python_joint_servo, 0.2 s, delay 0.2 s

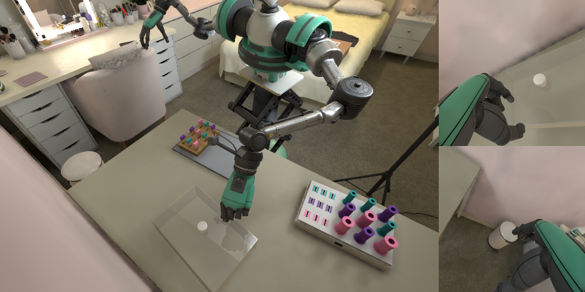R joints -4 63 48 129 74 -98 18, 382 -404 307, 0 0 -100, 100 0 0, 96, tips 15 -12 123, 21 106 124, 4 106 125, -13 107 122, -28 104 102. L joints 82 62 -76 80 54 -64 52, 625 436 151, 0 0 -100, -88 -48 0, 25, tips 15 -19 124, 15 -75 126, 6 -44 74, -10 -40 66, -22 -39 59. Torso joints 236. Base. Camera 823 643 719, -42 -54 -73, -78 63 -2
right.servo_j([-0.072, 1.102, 0.839, 2.253, 1.293, -1.707, 0.310])
right.gripper.move(0.096)
right.move_thumb(0.015, -0.012, 0.123)
right.move_index(0.021, 0.106, 0.124)
right.move_middle(0.004, 0.106, 0.125)
right.move_ring(-0.013, 0.107, 0.122)
right.move_little(-0.028, 0.104, 0.102)
left.servo_j([1.426, 1.089, -1.321, 1.400, 0.947, -1.122, 0.914])
left.gripper.move(0.025)
left.move_thumb(0.015, -0.019, 0.124)
left.move_index(0.015, -0.075, 0.126)
left.move_middle(0.006, -0.044, 0.074)
left.move_ring(-0.010, -0.040, 0.066)
left.move_little(-0.022, -0.039, 0.059)
torso.move(0.236)
base.move(0.000, 0.000, 0.000)

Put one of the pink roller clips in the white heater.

left.servo_j([1.423, 1.089, -1.321, 1.440, 0.931, -1.143, 0.939])
left.gripper.move(0.023)
left.move_thumb(0.015, -0.021, 0.124)
left.move_index(0.015, -0.072, 0.126)
left.move_ring(-0.010, -0.040, 0.065)
left.move_little(-0.021, -0.039, 0.059)
